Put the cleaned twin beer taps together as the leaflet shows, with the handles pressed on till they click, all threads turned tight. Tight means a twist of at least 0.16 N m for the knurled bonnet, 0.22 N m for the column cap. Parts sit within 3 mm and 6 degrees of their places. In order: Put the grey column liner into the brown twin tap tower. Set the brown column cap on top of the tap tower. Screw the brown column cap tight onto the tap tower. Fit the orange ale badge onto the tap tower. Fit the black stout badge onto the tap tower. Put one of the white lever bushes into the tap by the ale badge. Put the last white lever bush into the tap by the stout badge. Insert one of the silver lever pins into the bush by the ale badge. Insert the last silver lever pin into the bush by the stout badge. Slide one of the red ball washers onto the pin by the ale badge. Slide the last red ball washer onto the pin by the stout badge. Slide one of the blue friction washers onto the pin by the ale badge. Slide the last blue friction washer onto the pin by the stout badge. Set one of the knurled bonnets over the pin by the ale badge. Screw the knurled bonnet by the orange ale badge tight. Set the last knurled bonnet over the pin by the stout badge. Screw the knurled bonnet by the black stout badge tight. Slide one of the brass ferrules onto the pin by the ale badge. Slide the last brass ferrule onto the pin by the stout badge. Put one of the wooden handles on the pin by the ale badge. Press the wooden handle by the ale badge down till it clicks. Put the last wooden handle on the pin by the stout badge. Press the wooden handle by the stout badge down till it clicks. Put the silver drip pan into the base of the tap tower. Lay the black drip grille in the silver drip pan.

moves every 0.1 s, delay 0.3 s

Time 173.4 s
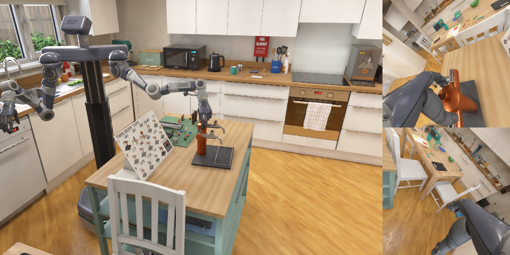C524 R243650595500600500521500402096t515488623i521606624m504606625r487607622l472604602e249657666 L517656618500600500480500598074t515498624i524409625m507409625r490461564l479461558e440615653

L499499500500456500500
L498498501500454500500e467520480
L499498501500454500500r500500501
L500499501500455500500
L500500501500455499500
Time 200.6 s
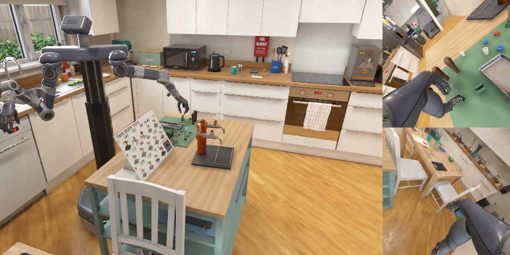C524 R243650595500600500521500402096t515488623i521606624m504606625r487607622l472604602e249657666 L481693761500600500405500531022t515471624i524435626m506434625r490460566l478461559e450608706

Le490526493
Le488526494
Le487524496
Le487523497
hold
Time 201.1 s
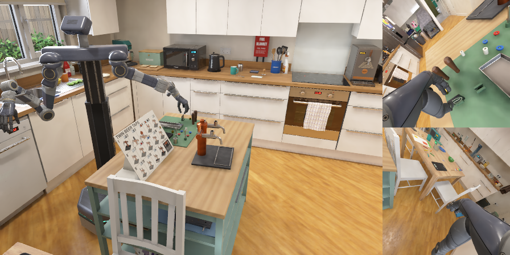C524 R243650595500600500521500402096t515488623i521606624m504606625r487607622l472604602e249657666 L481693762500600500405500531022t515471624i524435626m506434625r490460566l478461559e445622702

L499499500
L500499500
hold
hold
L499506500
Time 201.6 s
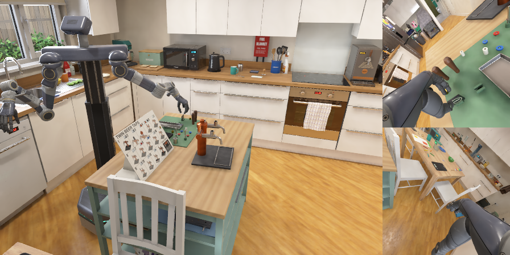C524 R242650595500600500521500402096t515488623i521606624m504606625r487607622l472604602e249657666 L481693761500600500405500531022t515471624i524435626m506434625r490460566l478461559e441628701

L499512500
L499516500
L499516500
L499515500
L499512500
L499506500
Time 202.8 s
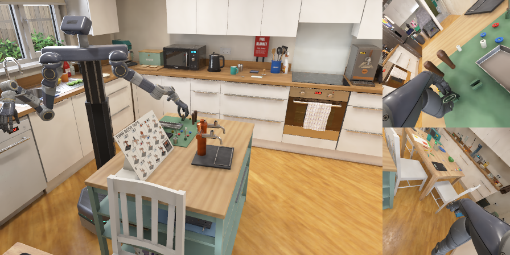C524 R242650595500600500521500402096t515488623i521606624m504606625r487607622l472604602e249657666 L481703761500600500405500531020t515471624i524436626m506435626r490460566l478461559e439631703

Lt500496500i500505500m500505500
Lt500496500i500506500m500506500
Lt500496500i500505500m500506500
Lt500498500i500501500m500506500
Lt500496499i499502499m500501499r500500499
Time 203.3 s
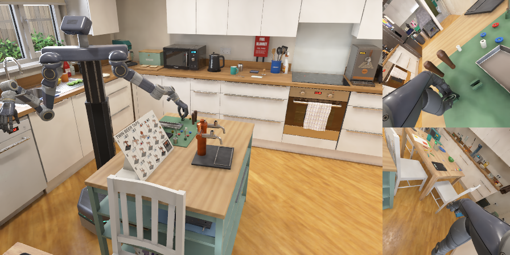C524 R242650595500600500521500402096t515488623i521606624m504606625r487607622l472604602e249657666 L481703761500600500405500531005t515465624i524445626m506444626r490460566l478461559e439631703

Lt501491497i498504498m500502497r500500497l501500498
Lt501489496i498505498m500502497
Lt501489497i499507498m499505498r500500497l501500497
Lt501490497m499506498r500500497
Lr500500497l500500498
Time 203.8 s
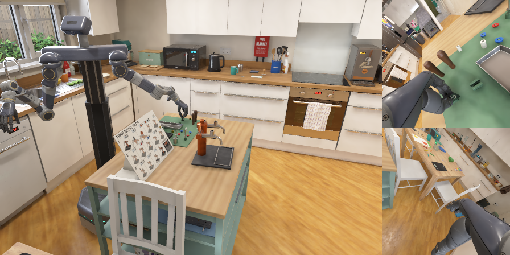C524 R242650595500600500521500402096t515488623i521606624m504606625r487607622l472604602e249657666 L481703761500600500405500531003t515463624i524446626m507446625r490460564l479461558e439631703

Lr500500497l500500498
hold
Lr500500497l500499498
L499498500
L499491500r500499498l500499498
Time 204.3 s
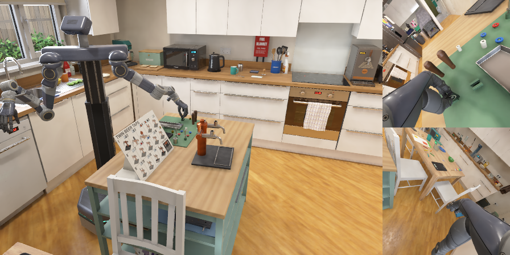C524 R242650595500600500521500402096t515488623i521606624m504606625r487607622l472604602e249657666 L481703761500600500405500531002t515463624i524447626m506446626r490460560l479460555e439631703

L500481500
L501472493500500499500
L505465479500500497500m500505498r499499499l500499498
L508466466501499496500
L510473458501499495500e503497453
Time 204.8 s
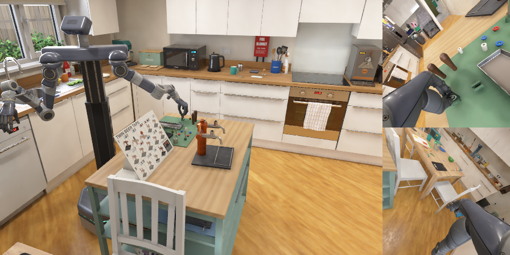C524 R243650595500600500521500402096t515488623i521606624m504606625r487607622l472604602e249657666 L481695760501600500405501531002t515463624i524447626m506446626r491459558l479459552e440630700

L511479453501499495500r500499499e499496451
L512480453501498495500e494497450
L512481453501498495500e490497451
L511481453501498494500e488495453
L511481453501498494500e485493454
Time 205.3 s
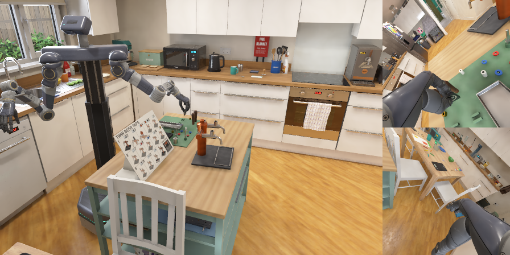C524 R243650595500600500521500402096t515488623i521606624m504606625r487607622l472604602e250657666 L488680737510599503405509529002t515463624i524447626m506446626r490458556l478458551e441628674

L512480453500499494500e482492457
L512480453500499494500e479491459
L511481454501498495500e476490460
L511481454501498495500e474488462
L511481454501499494500e472487465
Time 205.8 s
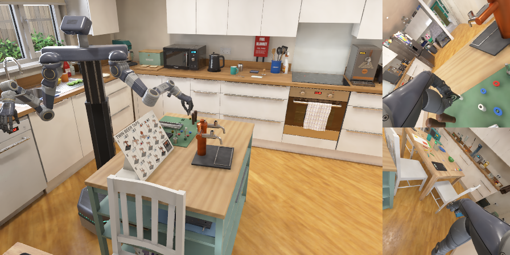C524 R242650595500600500521500402096t515488623i521606624m504606625r487607622l472604602e249657666 L495670711522597506405519526002t515463624i524447626m506446626r490458556l478458551e432625649

L512481454501499494500e471487469
L512480453501498494500e470487472
L512480453501498494500e470486474
L512481453501499494500e471485477
L512481453501499494500e473483481
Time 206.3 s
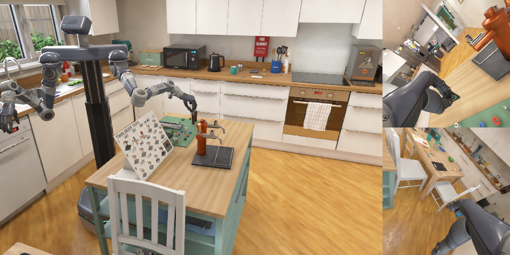C524 R242650595500600500521500402096t515488623i521606624m504606625r487607622l472604602e250657666 L503659684532594509407529523002t515463624i524447626m506446626r490458556l478458551e416618630

L512480454500498494500e475482483
L511480454500498494500e478481486
L511481454501499494500e479479487
L512482454501499494500
L512484456501499494500
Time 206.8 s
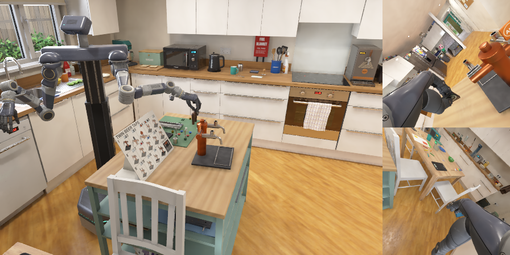C524 R242650595500600500521500402096t515488623i521606624m504606625r487607622l472604602e250657666 L510648658542590511410539521002t515463624i524447626m506446626r490458556l478458551e402608619

L509491465500499495500
L505504479500499497500
L502510491
L501506498
hold
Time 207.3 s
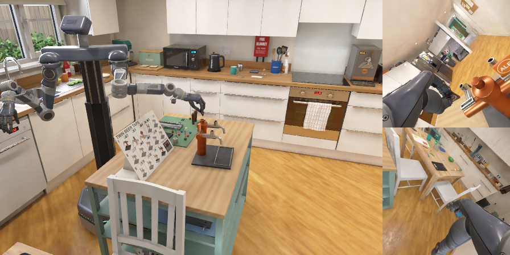C524 R242650595500600500521500402096t515488623i521606624m504606625r487607622l472604602e250657666 L516643637550586514414547520002t515463624i524447626m506446626r490458556l478458551e396600615

hold
hold
L500505502498499499500
L500510502497498498500
L500511502498498498500
L500510501498499498500
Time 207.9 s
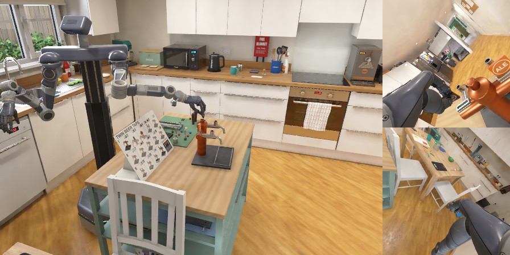C524 R242650595500600500521500402096t515488623i521606624m504606625r487607622l472604602e250657666 L516644636550586514414547519002t515463624i524447626m506446626r490458556l478458551e396602616

L500507501
L500504501
L499503502
L497503502
L497502502
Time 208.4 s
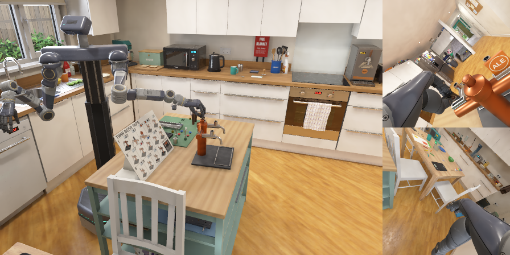C524 R242650595500600500521500402096t515488623i521606624m504606625r487607622l472604602e250657666 L517650636552584512415550516002t515463624i524447626m506446626r490458556l478458551e394609617

L498501502
L499501501500500502500
L501500501500500503500
L501500501501500502500
hold
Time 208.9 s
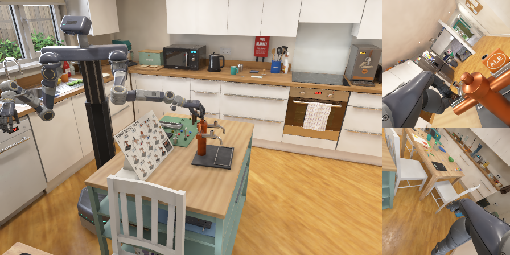C524 R242650595500600500521500402096t515488623i521606624m504606625r487607622l472604602e250657666 L516651637552585512415550516002t515463624i524447626m506446626r490458556l478458551e394609617

Lt502490497i498507497r500499500
hold
L500499501499500502500
L503499501499500508500e517464496
L506499500500501514500
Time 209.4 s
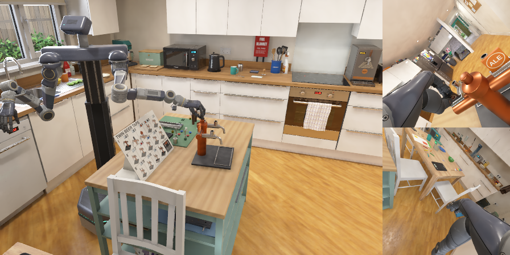C524 R242650595500600500521500402096t515488623i521606624m504606625r487607622l472604602e250657666 L516651637550586513414548516002t516464624i524447626m506446626r490457556l478458551e395607617

L508499499499502516500
L508499500497502517500e543433519
L508498501496502517500e542444526
L508498501496502516500e533468524
L507500503495501515500e526489519
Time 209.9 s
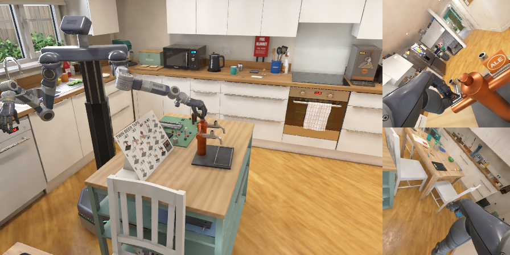C524 R242650595500600500521500402096t515488623i521606624m504606625r487607622l472604602e250657666 L518652636531595510406529517002t516464625i524448626m506446626r490457556l478458551e412578620

L505501504494501514500e522498516
L502502504495500509500e515500511
L500503504497500503500
hold
hold
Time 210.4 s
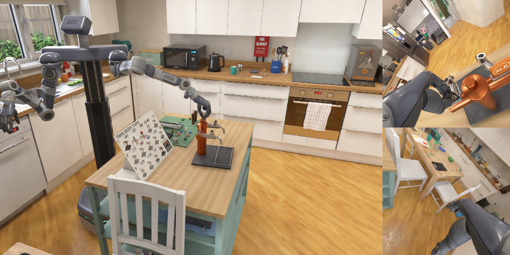C524 R243650595500600500521500402096t515488623i521606624m504606625r487607622l472604602e250657666 L521652637503600499401503517002t515464625i524448626m506446626r490457556l478458551e426570630

hold
hold
Lt501492497i498505498m500503498
Lt500497499i499502499m500501499
Lt500501500i500499500m500499500
Lt500502500i500498500m500498500
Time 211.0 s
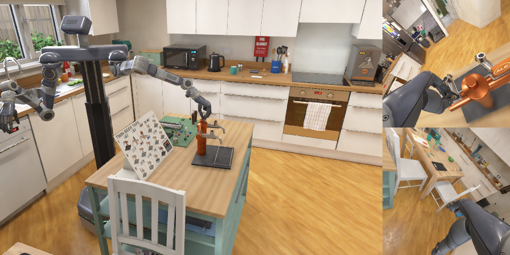C524 R242650595500600500521500402096t515488623i521606624m504606625r487607622l472604602e250657666 L521653637503600498402503517002t515464625i524448626m506446626r490457556l478458551e426570631

Lt500503500i500497500m500497500
Lt500504500i500496500m500496500
Lt500511500i500486500m500487500r500501502l500502504
Lt500510500i500485500m500486500r500502506l500501503
Lr500501504l501502506
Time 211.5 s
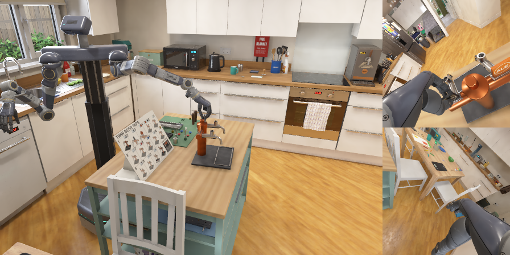C524 R242650595500600500521500402096t515488623i521606624m504606625r487607622l472604602e250657666 L521653637503600498402503517007t515467624i524445626m507444626r490457556l478458551e426570631

Lm500496500r500501503l501501503
Lr500502503l500500502
Lr500502504l500500502
hold
Lr500500502
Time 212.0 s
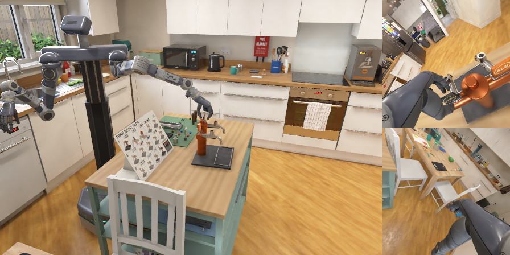C524 R242650595500600500521500402096t515488623i521606624m504606625r487607622l472604602e250657666 L521653637503600498402503517032t515477624i524430626m507430626r490459561l479461556e426570631

Lr500499501l500500502
Lr500499501
L499497501
L499487501
L497475502500501500500
L486469504500506500500
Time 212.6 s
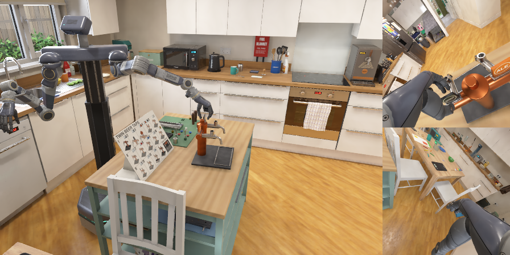C524 R242650595500600500521500402096t515488623i521606624m504606625r487607622l472604602e250657666 L521653637503600498402503517033t515477624i524429626m507430626r490460566l478461559e426569631

L474469507501511500500e482477496
L465477508501515501500e479487491
L460487509501517501500e480498488
L459492509501518501500e481502488
L462493509500517501500e485505490
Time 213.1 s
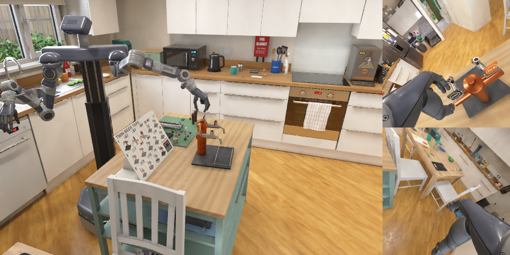C524 R242650595500600500521500402096t515488623i521606624m504606625r487607622l472604602e250657666 L511639639502600499405502532033t515477624i524429626m507430626r490460566l478461559e418560629

L470494508500513501500e489506492
L479496506501509501500e494503496
L489499503500505501500
L497500502
L500500502500500501500
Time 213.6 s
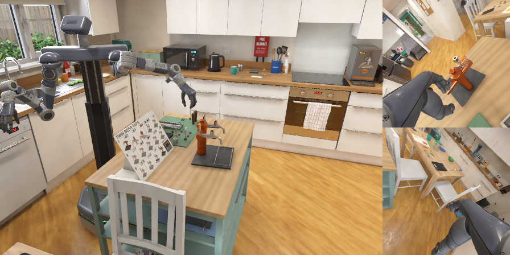C524 R242650595500600500521500402096t515488623i521606624m504606625r487607622l472604602e250657666 L493635643501600500417501556033t515477624i524429626m507430626r490460566l478461559e410562624

hold
hold
hold
Le499519493
L500500501e497537487
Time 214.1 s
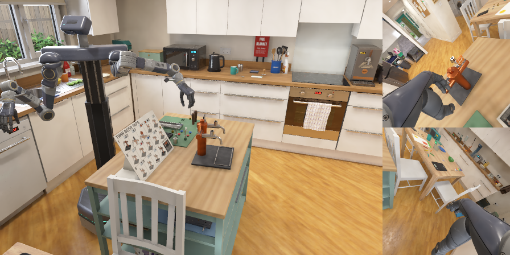C524 R242650595500600500521500402096t515488623i521606624m504606625r487607622l472604602e250657666 L493635643500600500418500557033t515477624i524429626m507430626r490460566l478461559e411561624

Le498544488
Le498544491
Le501543496
Le502546500
Le503544503
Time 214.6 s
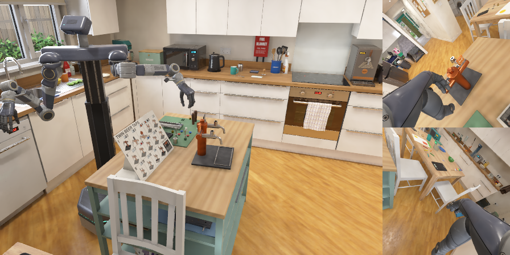C524 R242650595500600500521500402096t515488623i521606624m504606625r487607622l472604602e250657666 L493635643500600500418500557033t515477624i524429626m507430626r490460566l478461559e410579619

Le503543506
Le505542510
L500499501e505540513
Le506539516
Le506537518
